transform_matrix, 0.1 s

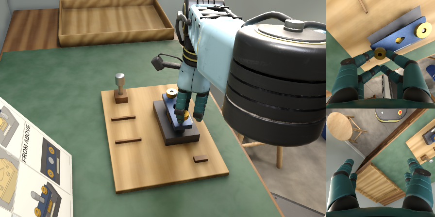R 499 -146 1115, 0 0 -100, 0 100 0, 112, tips 19 -66 131, 19 66 131, -19 66 131, -19 -66 131. L 360 235 892, -1 0 -100, 21 -98 0, 21, tips 18 17 130, 19 -20 131, -19 -7 127, -19 6 127. Camera 179 743 1334, 34 -70 -63, -88 -47 4
right matrix: -1.000 0.000 -0.003 0.499 0.000 1.000 -0.001 -0.146 0.003 -0.001 -1.000 1.115; gripper: 0.112; thumb: 0.019 -0.066 0.131; index: 0.019 0.066 0.131; middle: -0.019 0.066 0.131; ring: -0.019 -0.066 0.131
left matrix: 0.977 0.211 -0.010 0.360 0.211 -0.977 0.002 0.235 -0.009 -0.004 -1.000 0.892; gripper: 0.021; thumb: 0.018 0.017 0.130; index: 0.019 -0.020 0.131; middle: -0.019 -0.007 0.127; ring: -0.019 0.006 0.127

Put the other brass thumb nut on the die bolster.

right matrix: -1.000 0.002 -0.003 0.500 0.002 1.000 0.000 -0.146 0.003 0.000 -1.000 1.115
left matrix: 0.977 0.211 -0.008 0.360 0.211 -0.977 0.002 0.235 -0.008 -0.003 -1.000 0.886; gripper: 0.006; thumb: 0.018 0.007 0.127; index: 0.019 0.000 0.123; middle: -0.019 -0.003 0.125; ring: -0.019 0.003 0.126
